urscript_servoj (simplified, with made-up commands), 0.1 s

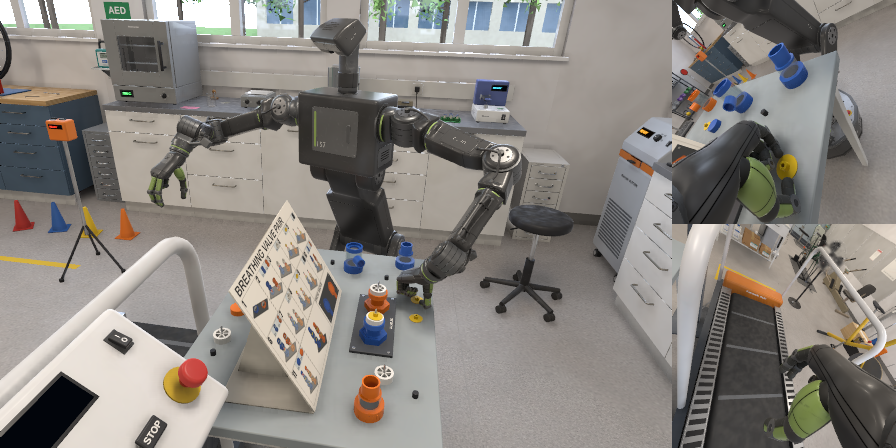R joints 21 68 -14 120 -128 78 -137, 454 -363 181, 1 3 -100, 99 -15 1, 64, tips 15 7 124, 24 86 126, 6 86 125, -10 41 66, -22 39 59. L joints 72 74 -108 87 125 -69 -122, 311 387 -5, 0 0 -100, 48 88 0, 17, tips 17 -23 106, 17 -67 107, 6 -43 73, -10 -40 65, -21 -39 59. Torso joints 463. Base. Camera 1289 674 692, -79 -44 -43, -50 87 3
right: servoj([0.3640, 1.1903, -0.2439, 2.0971, -2.2379, 1.3591, -2.3930])
right: rq_move(86)
right: set_thumb([0.015, 0.007, 0.124])
right: set_index([0.024, 0.086, 0.126])
right: set_middle([0.006, 0.086, 0.125])
right: set_ring([-0.010, 0.041, 0.066])
right: set_little([-0.022, 0.039, 0.059])
left: servoj([1.2501, 1.2860, -1.8789, 1.5252, 2.1754, -1.2101, -2.1222])
left: rq_move(211)
left: set_thumb([0.017, -0.023, 0.106])
left: set_index([0.017, -0.067, 0.107])
left: set_middle([0.006, -0.043, 0.073])
left: set_ring([-0.010, -0.040, 0.065])
left: set_little([-0.021, -0.039, 0.059])
set_torso([0.463])
set_base([0.000, 0.000, 0.0000])

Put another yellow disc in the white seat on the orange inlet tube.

right: set_ring([-0.010, 0.041, 0.065])
right: set_little([-0.021, 0.039, 0.059])
left: rq_move(252)
left: set_thumb([0.017, -0.026, 0.105])
left: set_index([0.018, -0.063, 0.106])
left: set_middle([0.006, -0.043, 0.071])
left: set_ring([-0.010, -0.040, 0.063])
left: set_little([-0.021, -0.039, 0.056])
set_base([0.000, 0.000, -0.0001])
